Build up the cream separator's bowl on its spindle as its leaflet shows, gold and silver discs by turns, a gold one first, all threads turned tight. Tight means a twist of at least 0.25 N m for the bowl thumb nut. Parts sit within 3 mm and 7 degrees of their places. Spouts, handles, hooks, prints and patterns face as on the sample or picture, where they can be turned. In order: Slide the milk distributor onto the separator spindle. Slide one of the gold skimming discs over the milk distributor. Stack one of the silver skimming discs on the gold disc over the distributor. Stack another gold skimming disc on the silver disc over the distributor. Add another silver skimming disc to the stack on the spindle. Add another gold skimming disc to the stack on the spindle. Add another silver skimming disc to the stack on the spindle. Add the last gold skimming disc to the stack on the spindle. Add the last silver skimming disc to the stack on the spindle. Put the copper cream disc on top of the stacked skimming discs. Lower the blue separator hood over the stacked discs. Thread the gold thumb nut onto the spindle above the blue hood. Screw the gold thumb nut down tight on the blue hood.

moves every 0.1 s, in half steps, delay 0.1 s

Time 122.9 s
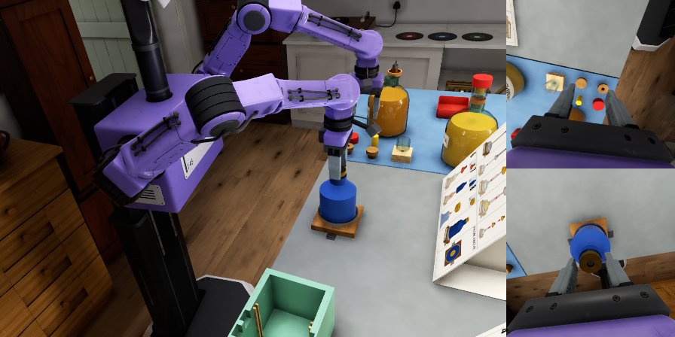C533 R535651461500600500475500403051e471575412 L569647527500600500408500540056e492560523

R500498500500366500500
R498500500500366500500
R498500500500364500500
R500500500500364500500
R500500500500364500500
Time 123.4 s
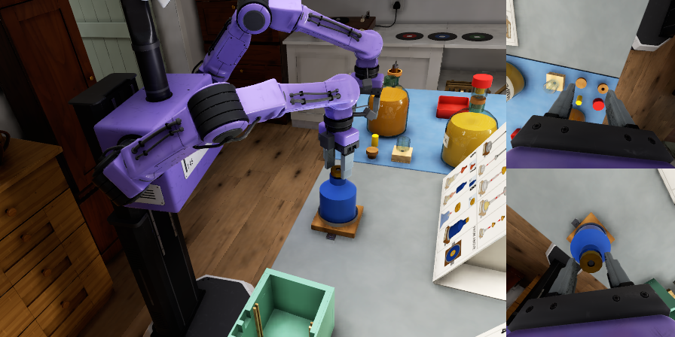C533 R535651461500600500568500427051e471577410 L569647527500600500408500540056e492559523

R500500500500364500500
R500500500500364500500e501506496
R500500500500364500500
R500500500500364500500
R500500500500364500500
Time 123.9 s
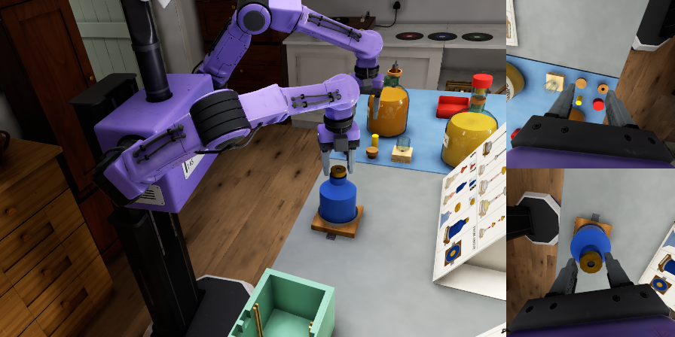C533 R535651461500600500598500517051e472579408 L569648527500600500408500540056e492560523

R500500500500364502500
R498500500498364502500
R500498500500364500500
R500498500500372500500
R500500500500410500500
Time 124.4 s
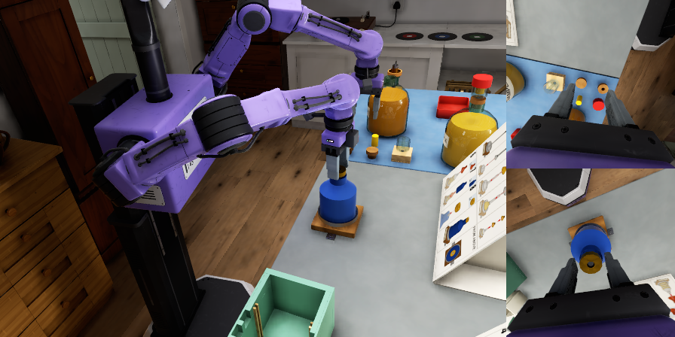C533 R535651461500600500548500588051e473581407 L569647527500600500408500540056e492560523

R500500500500452500500
R500500500
R500500500500496500500
hold
hold
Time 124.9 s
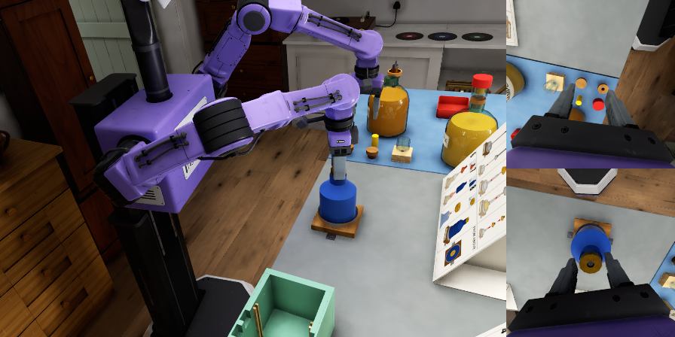C533 R535651461500600500509500600051e473582407 L569647527500600500408500540056e492560523

R498500500500546500480e499492506
R500500500500592500500
R500500500500626500500
R500500500500638500500
R500500500500640500500
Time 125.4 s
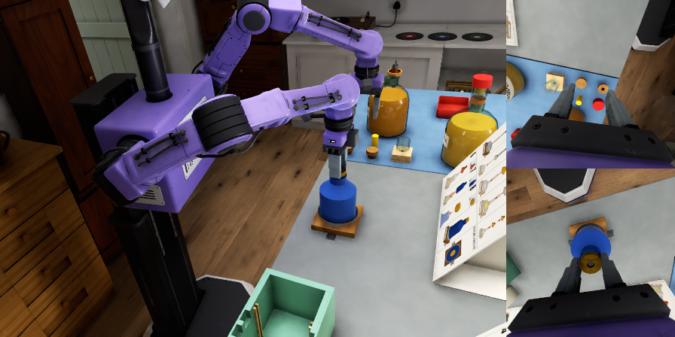C533 R535651461500600500557500582038e473581407 L569647527500600500408500540056e492560523

R498500500500642500492e495488507
R498500500500642500500
R498500500500642500500
R498500500500640500500
R498500500500640500500
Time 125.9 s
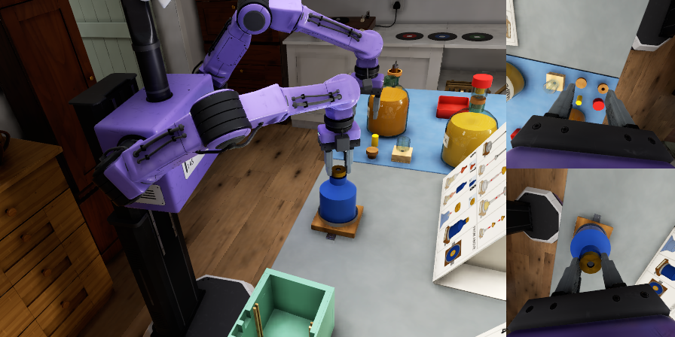C533 R535651461500600500600500493038e472579409 L569648528500600500408500540056e492560523

R498500500500640500500
R498500500500642500500e494488509
R498500500500642500500
R498500500500642500500
R498500500500642500500
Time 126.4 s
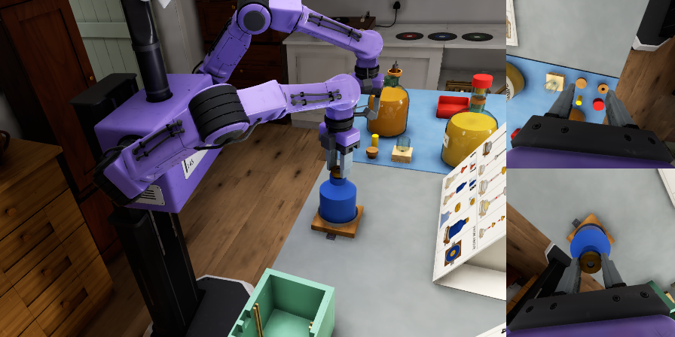C533 R536651461500600500536500407038e471577411 L569648527500600500408500540056e492560523

R498500500500640500500e492484513
R496500499500640500500
R496500499500640500500
R498500500500642500500
R498500500500638500500
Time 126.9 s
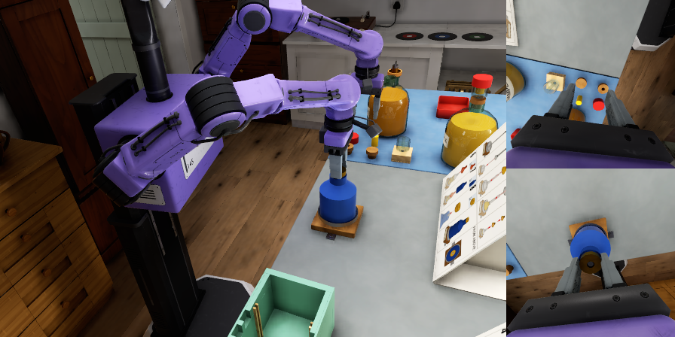C533 R536651461500600500447500415038e470574413 L569648527500600500408500540056e492560523

R498500502500614500500
R498500502500586500500
R498500502500566500500e494488513
R498500502500556500500
R498500502500554500500
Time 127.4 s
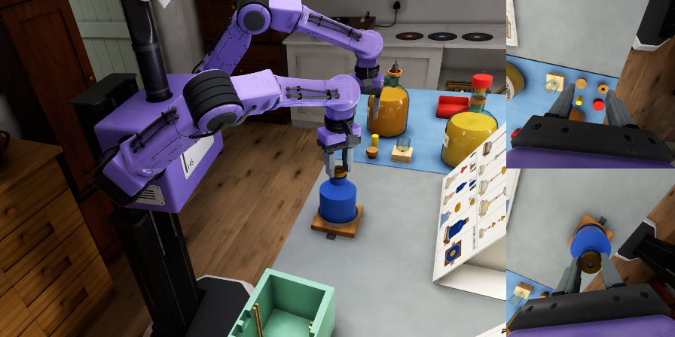C533 R536651461500600500404500472038e469572415 L569647527500600500408500540056e492560523

R498500502500554500500
R498500502500556500500
R500500500500496500500
R500500498500478500500
hold
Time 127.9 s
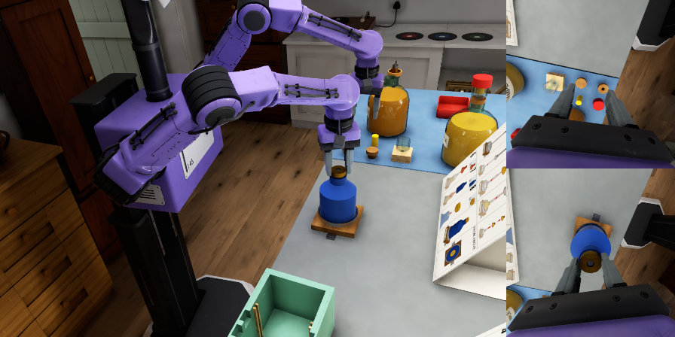C533 R535651461500600500400500495039e469571417 L569648528500600500408500540056e492559523

hold
hold
R500500500500506500500
R500500500500512500500
R500500500500514500500
hold
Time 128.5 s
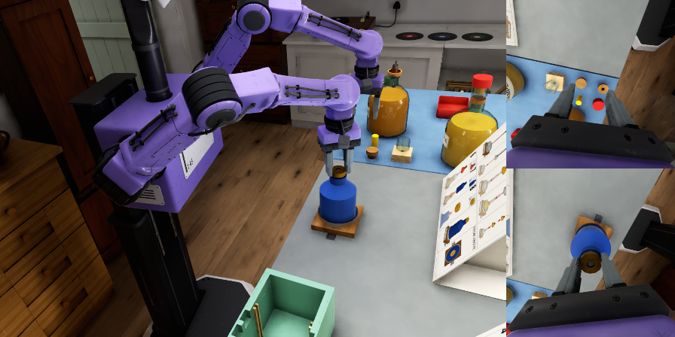C533 R535651461500600500401500489038e469572416 L569647527500600500408500540056e492559523

hold
hold
R500496500500506500526
R498490500
R496470497
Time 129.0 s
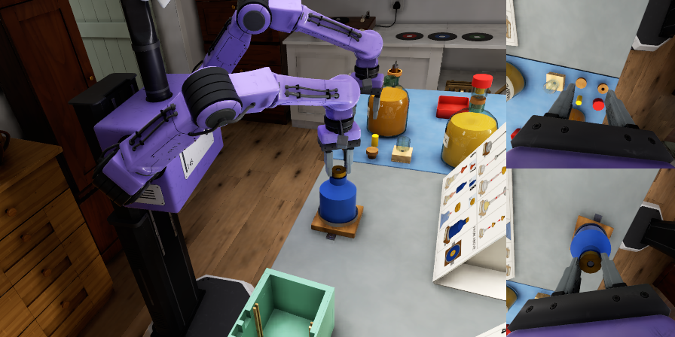C533 R535651461500600500400500493050e469571416 L569647527500600500408500540056e492559523

R493448495500502500530
R486422487
R477400482
R470390476
R468388474500498500500e447452491
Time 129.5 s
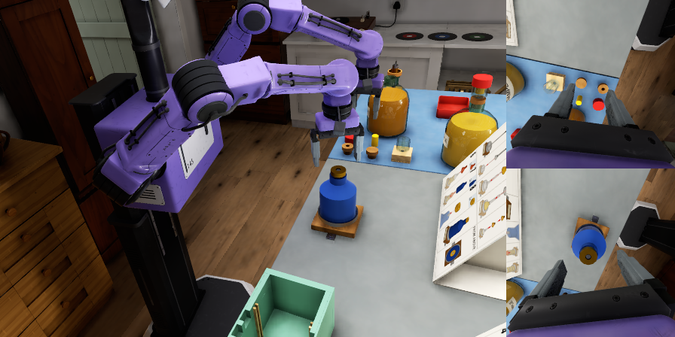C533 R533637459500600500400500495094e462564414 L569648527500600500408500540056e492560523

R469402478e454460496
R476422486
R485454493
R492478497
hold
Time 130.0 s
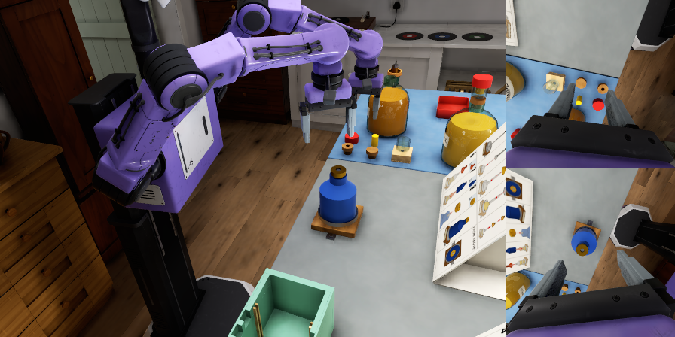C533 R528620456501600500400501494094e455559413 L569647527500600500408500540056e492560523

hold
R500500500
hold
hold
hold
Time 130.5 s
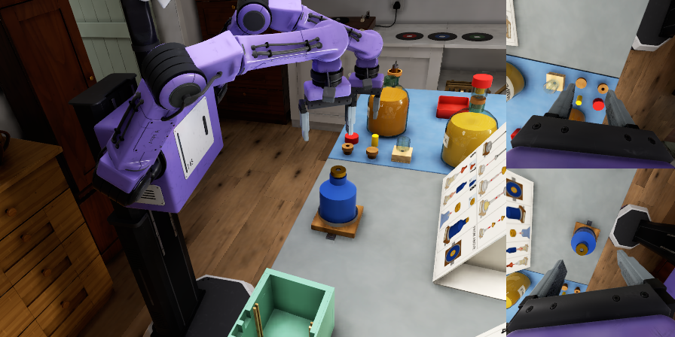C533 R528619455500600500400500494094e455558413 L569647527500600500408500540056e492560523

hold
hold
hold
hold
hold
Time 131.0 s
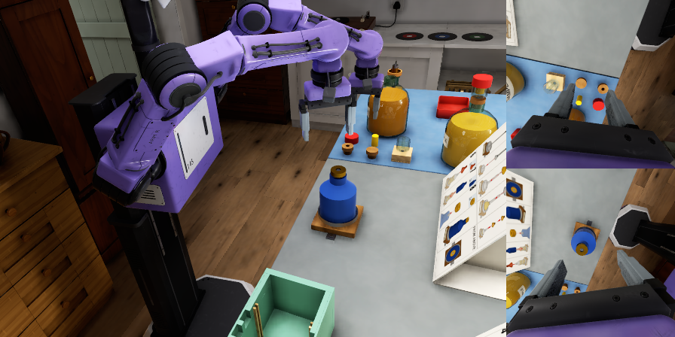C533 R528620455500600500400500494094e455559413 L569647527500600500408500540056e492560523

done
